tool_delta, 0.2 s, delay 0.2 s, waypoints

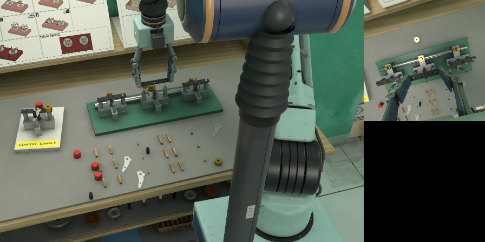R -56 856 1145, 0 100 0, 95 0 31, 81. Camera 979, 2 66 75, 100 -2 0

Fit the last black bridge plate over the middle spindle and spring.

R499500503500500500495
